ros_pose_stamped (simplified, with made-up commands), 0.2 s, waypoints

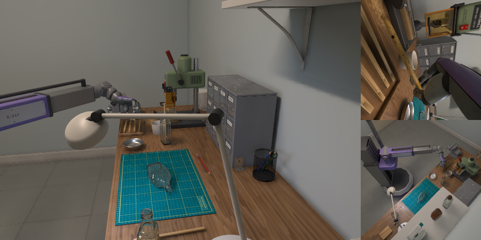R 766 -148 91, -35 -60 -72, 72 -67 20, 5, tips 15 36 122, 21 56 121, 4 57 123, -12 52 119, -28 54 107. Camera -150 -1093 541, 77 55 -34, 58 -82 -1
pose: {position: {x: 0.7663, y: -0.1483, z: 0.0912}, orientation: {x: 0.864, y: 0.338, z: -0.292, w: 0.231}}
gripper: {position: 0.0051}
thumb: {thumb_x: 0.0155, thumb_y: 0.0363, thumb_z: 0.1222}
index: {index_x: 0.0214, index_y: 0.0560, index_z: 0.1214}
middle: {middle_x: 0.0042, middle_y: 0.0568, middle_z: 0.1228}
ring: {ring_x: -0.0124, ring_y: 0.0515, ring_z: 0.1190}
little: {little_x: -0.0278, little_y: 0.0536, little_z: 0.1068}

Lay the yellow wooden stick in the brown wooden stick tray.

pose: {position: {x: 0.7926, y: -0.1301, z: 0.0832}, orientation: {x: 0.865, y: 0.339, z: -0.291, w: 0.229}}
gripper: {position: 0.0000}
thumb: {thumb_x: 0.0160, thumb_y: 0.0437, thumb_z: 0.1199}
index: {index_x: 0.0212, index_y: 0.0530, index_z: 0.1212}
middle: {middle_x: 0.0038, middle_y: 0.0543, middle_z: 0.1210}
ring: {ring_x: -0.0124, ring_y: 0.0522, ring_z: 0.1194}
